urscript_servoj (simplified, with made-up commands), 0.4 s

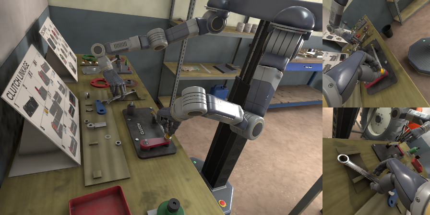R joints 12 68 -52 8 81 -99 -131, 555 -200 19, -2 6 -100, -54 84 6, 30, tips 15 25 124, 23 69 125, 6 70 125, -10 40 66, -21 39 60. L joints 34 28 -26 86 55 -110 -81, 436 183 75, 1 -4 -100, 2 100 -4, 3, tips 15 -38 125, 24 -56 125, 7 -57 126, -10 -40 66, -22 -40 59. Torso joints 660. Base. Camera 743 694 527, -38 -77 -51, -92 36 15
right: servoj([0.2141, 1.1800, -0.9033, 0.1424, 1.4081, -1.7250, -2.2845])
right: rq_move(176)
right: set_thumb([0.015, 0.025, 0.124])
right: set_index([0.023, 0.069, 0.125])
right: set_middle([0.006, 0.070, 0.125])
right: set_ring([-0.010, 0.040, 0.066])
right: set_little([-0.021, 0.039, 0.060])
left: servoj([0.5857, 0.4905, -0.4624, 1.5078, 0.9624, -1.9137, -1.4084])
left: rq_move(247)
left: set_thumb([0.015, -0.038, 0.125])
left: set_index([0.024, -0.056, 0.125])
left: set_middle([0.007, -0.057, 0.126])
left: set_ring([-0.010, -0.040, 0.066])
left: set_little([-0.022, -0.040, 0.059])
set_torso([0.660])
set_base([0.000, 0.000, 0.0000])

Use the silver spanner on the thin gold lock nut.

right: servoj([0.1918, 1.1948, -0.9004, 0.1003, 1.4102, -1.7217, -2.3001])
right: rq_move(191)
right: set_thumb([0.015, 0.031, 0.124])
right: set_index([0.023, 0.065, 0.125])
right: set_middle([0.006, 0.065, 0.125])
left: servoj([0.5880, 0.4776, -0.4732, 1.4791, 0.9323, -1.8956, -1.4306])
left: rq_move(231)
left: set_index([0.027, -0.066, 0.128])
left: set_middle([0.007, -0.057, 0.128])
left: set_little([-0.021, -0.040, 0.059])
set_torso([0.658])
set_base([0.000, 0.000, -0.0003])
